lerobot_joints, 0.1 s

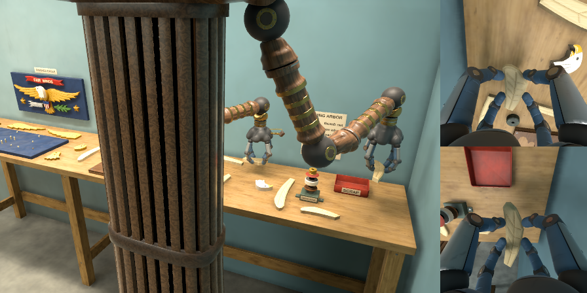R joints 76 21 -41 97 15 -113 102, 492 -640 1068, 0 0 -100, -68 -73 0, 53, tips 0 -36 178, 37 0 178, 1 36 178, -36 -1 178. L joints -35 25 6 68 -3 -93 86, 632 -96 943, 0 0 -100, -55 -84 0, 61, tips 0 41 179, 39 -1 178, 1 -39 178, -41 1 179. Torso joints 658. Base. Camera -899 -513 1664, 85 35 -38, 38 -92 0
{"right_j1.pos": 75.6, "right_j2.pos": 21.4, "right_j3.pos": -40.6, "right_j4.pos": 97.2, "right_j5.pos": 14.7, "right_j6.pos": -112.7, "right_j7.pos": 101.7, "right_grip.pos": 27, "right_thumb_x.pos": 0.0, "right_thumb_y.pos": -36.5, "right_thumb_z.pos": 178.1, "right_index_x.pos": 36.9, "right_index_y.pos": 0.3, "right_index_z.pos": 178.4, "right_middle_x.pos": 1.1, "right_middle_y.pos": 36.2, "right_middle_z.pos": 178.2, "right_ring_x.pos": -35.7, "right_ring_y.pos": -0.9, "right_ring_z.pos": 178.4, "left_j1.pos": -35.3, "left_j2.pos": 25.0, "left_j3.pos": 6.4, "left_j4.pos": 68.2, "left_j5.pos": -2.7, "left_j6.pos": -92.7, "left_j7.pos": 86.0, "left_grip.pos": 31, "left_thumb_x.pos": 0.0, "left_thumb_y.pos": 40.7, "left_thumb_z.pos": 178.6, "left_index_x.pos": 39.3, "left_index_y.pos": -1.1, "left_index_z.pos": 178.1, "left_middle_x.pos": 1.3, "left_middle_y.pos": -39.5, "left_middle_z.pos": 178.1, "left_ring_x.pos": -41.3, "left_ring_y.pos": 0.6, "left_ring_z.pos": 178.7, "t1.pos": 657.9, "forward.pos": 0.0, "left.pos": 0.0, "turn_left.pos": 0.0}

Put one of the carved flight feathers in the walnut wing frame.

{"right_j1.pos": 75.6, "right_j2.pos": 21.1, "right_j3.pos": -40.8, "right_j4.pos": 98.0, "right_j5.pos": 14.4, "right_j6.pos": -113.1, "right_j7.pos": 102.0, "right_grip.pos": 19, "right_thumb_x.pos": 0.0, "right_thumb_y.pos": -33.2, "right_thumb_z.pos": 177.0, "right_index_x.pos": 28.9, "right_index_y.pos": -4.4, "right_index_z.pos": 175.4, "right_middle_x.pos": -2.3, "right_middle_y.pos": 29.4, "right_middle_z.pos": 175.8, "right_ring_x.pos": -29.7, "right_ring_y.pos": 3.6, "right_ring_z.pos": 176.3, "left_j1.pos": -35.1, "left_j2.pos": 24.6, "left_j3.pos": 6.6, "left_j4.pos": 68.8, "left_j5.pos": -2.6, "left_j6.pos": -92.8, "left_j7.pos": 85.7, "left_grip.pos": 23, "left_thumb_x.pos": 0.0, "left_thumb_y.pos": 36.2, "left_thumb_z.pos": 176.9, "left_index_x.pos": 34.4, "left_index_y.pos": 3.7, "left_index_z.pos": 176.3, "left_middle_x.pos": -3.5, "left_middle_y.pos": -35.5, "left_middle_z.pos": 176.9, "left_ring_x.pos": -33.3, "left_ring_y.pos": -0.8, "left_ring_z.pos": 176.0, "t1.pos": 657.9, "forward.pos": -1.9, "left.pos": 18.7, "turn_left.pos": 0.0}
